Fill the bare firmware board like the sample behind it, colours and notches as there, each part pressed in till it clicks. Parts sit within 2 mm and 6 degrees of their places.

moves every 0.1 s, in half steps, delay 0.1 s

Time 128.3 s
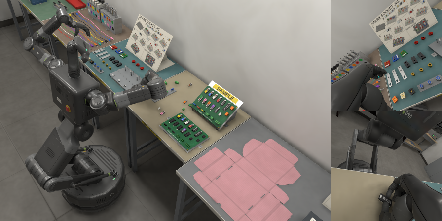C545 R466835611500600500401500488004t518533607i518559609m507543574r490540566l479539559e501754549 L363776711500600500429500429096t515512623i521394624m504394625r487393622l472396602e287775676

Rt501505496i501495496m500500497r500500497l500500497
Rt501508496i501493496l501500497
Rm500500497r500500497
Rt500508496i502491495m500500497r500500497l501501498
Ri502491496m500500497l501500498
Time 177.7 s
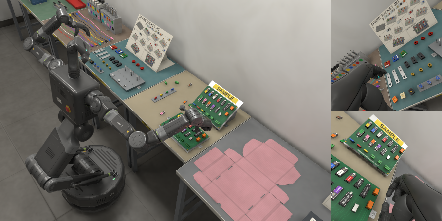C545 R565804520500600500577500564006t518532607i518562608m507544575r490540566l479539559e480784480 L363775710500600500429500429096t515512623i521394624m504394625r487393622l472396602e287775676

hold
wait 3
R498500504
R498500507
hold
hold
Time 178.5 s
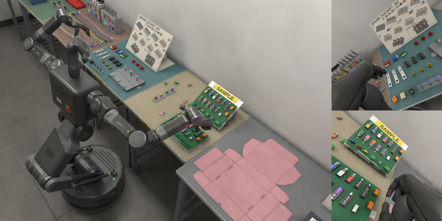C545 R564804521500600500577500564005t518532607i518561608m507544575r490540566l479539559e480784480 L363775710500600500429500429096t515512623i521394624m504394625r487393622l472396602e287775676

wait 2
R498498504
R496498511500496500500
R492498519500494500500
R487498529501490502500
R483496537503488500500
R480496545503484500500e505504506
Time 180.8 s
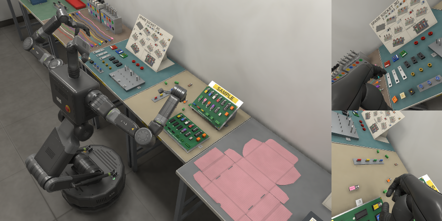C545 R528798567499600502515499599005t518532607i518561608m507544575r490540566l479539559e487786488 L363776710500600500429500429096t515512623i521394624m504394625r487393622l472396602e286775676

R465492523499482498500e506496508
R470496517500486500500e505496506
R478496510500490500500e504498505
R485498507500494500500e503498503
R494496505500496500500e503498503
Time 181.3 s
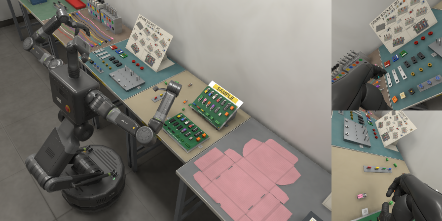C545 R520797572500600500502500600005t518532607i518561608m507544575r490540566l479539559e488785490 L363776710500600500429500429096t515512623i521394624m504394625r487393622l472396602e286775676

Re501498502
hold
hold
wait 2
R500500497
hold
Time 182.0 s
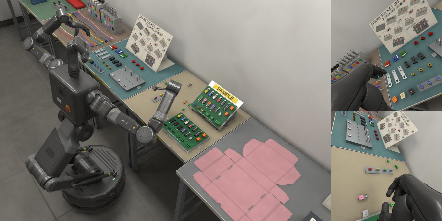C545 R519797572500600500500500600005t518532607i518561608m507544575r490540566l479539559e488785490 L363776710500600500429500429096t515512623i521394624m504394625r487393622l472396602e286775676

hold
hold
hold
B500496498
B499488494
B498479489
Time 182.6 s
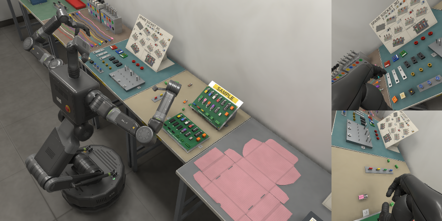C545 R519796571500600500500500600005t518532607i518561608m507544575r490540566l479539559e489785487 L364776710500600500429500430096t515512623i521394624m504394625r487393622l472396602e289775675

B497471485
B496464481
B495457477
B494451474
B494445471
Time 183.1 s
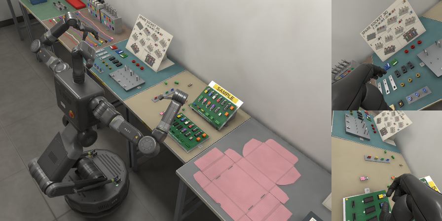C545 R529797550500600500506500600005t518532607i518561608m507544575r490540566l479539559e493784469 L382776698500600500425500434096t515512623i521394624m504394625r487393622l472396602e304775668

B493440468
B493436466
B492435466
B492433465
B492433465
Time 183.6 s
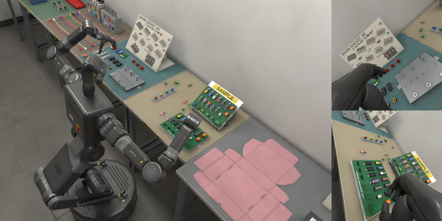C545 R545797505500600500518500598005t518532607i518561608m507544575r490540566l479539559e500785429 L417776669500600500418500443096t515512623i521394624m504394625r487393622l472396602e336775650

B492435465
B492435465
B493439468
B493441470
B494447472
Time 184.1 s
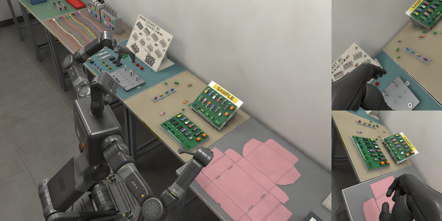C545 R556797455500600501531500595005t518532607i518561608m507544575r490540566l479539559e501785386 L451776634500600500411500455096t515512623i521394624m504394625r487393622l472396602e367775625

B495453475
B496460478
B496466482
B497474486
B498482491
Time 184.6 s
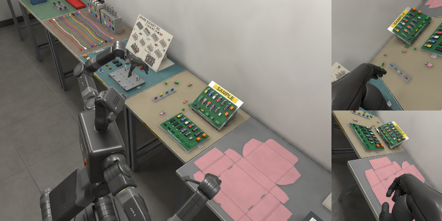C545 R560797419500600501539499592005t518532607i518561608m507544575r490540566l479539559e499785355 L471775607500600500407500463096t515512623i521394624m504394625r487393622l472396602e387775606

B499491495
hold
hold
hold
hold
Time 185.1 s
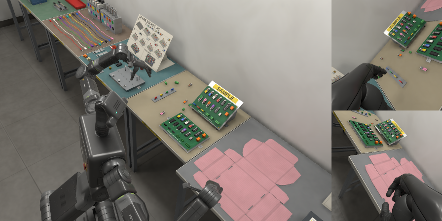C545 R560797412500600500541500591005t518532607i518561608m507544575r490540566l479539559e498785349 L475776602500600500407500464096t515512623i521394624m504394625r487393622l472396602e391775602

hold
hold
hold
hold
hold
Li499500500m500507500r500502500
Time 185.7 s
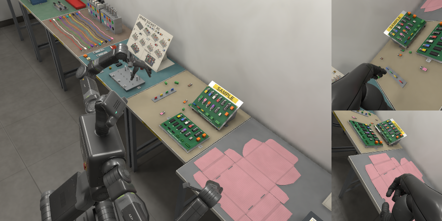C545 R560797412500600500541500591005t518532607i518561608m507544575r490540566l479539559e498785349 L475776602500600500407500464096t515512623i521394624m504394625r487393622l472396602e391775602

Li497500500m500533494r500520501l501508504
Li495500500m501556473r501552487l503537506
Li495500500m502552457r502563457l507561486
Lm502529460r502543447l506555457
Lr502515460l505527453
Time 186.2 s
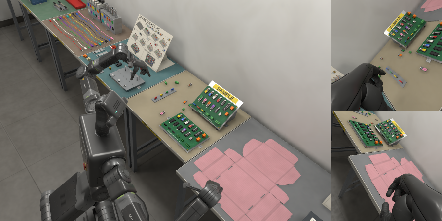C545 R560797412500600500541500591005t518532607i518561608m507544575r490540566l479539559e498785349 L475776602500600500407500464073t515512623i516395624m505453592r489455595l475447601e391775602

Lm501502491r501501486
Lm500500494r500500498l500499491
Lm500500496r500500498
Lr500499497l500500498
Lr500500498l500500499
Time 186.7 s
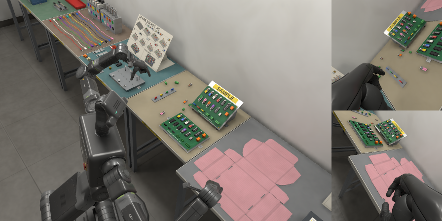C545 R560797412500600500541500591005t518532607i518561608m507544575r490540566l479539559e498785349 L475776602500600500407500464072t515512623i515395624m506456575r490460569l479461561e391775602

L506502501t500496501i500509502r500500498
L520512502500496500500t500491502i500515502
L539526507500490500500t500489501i500516497
L564542510500486500500t500488500i500512493
L581554511500482500500t500490496i500510485
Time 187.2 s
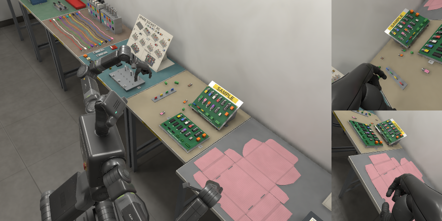C545 R560797412500600500541500591005t518532607i518561608m507544575r490540566l479539559e498785349 L480779603500600500408500460053t515502625i515412624m506456574r490460566l479461560e393774603

L593562512500478500500t500490491i501510486
L599566515500476500500t500488483i500503492
L599566515500478500500t500490486i500503496
L602568515502478499500t500495491i500501498
L599566515502476499500t499500500i500501499e586502505
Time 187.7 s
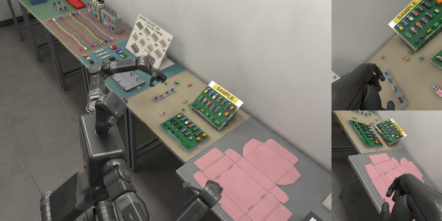C545 R560797412500600500541500591005t518532607i518561608m507544575r490540566l479539559e498785349 L507797607499600499418499443030t516484608i516422608m506456574r490460566l479461560e413774607

L599568515502476499500t500493500i501508498m500500498r500500498l500500498e592502500
L599566515502476499500t500499499i500501500m500500499r499500500l501500500
L599568515502476499500t501499498i500499500m500500501r500500501
L599566515502478499500m500500501r500500501l500500501
L592562515502478499500
